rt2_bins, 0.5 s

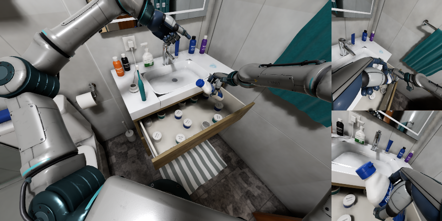R 667 -88 906, 4 29 -96, 92 36 15, 73, tips 16 2 123, 21 91 122, 4 89 123, -13 87 119, -28 85 105. L 577 79 1162, -25 -83 -50, -95 10 31, 0, tips 33 -78 95, 29 -111 115, 5 -29 74, -8 -26 68, -19 -28 64. Camera 123 20 1323, 60 17 -79, 27 -96 0

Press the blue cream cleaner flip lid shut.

0 137 103 69 32 106 163 95 127 128 128 128 128 128 128 128 128 128 128 128 128 128 128 128 128 128 128 128 128 255 128 128 128 128 128 128 128 128 128 128 128 128 128 128 128
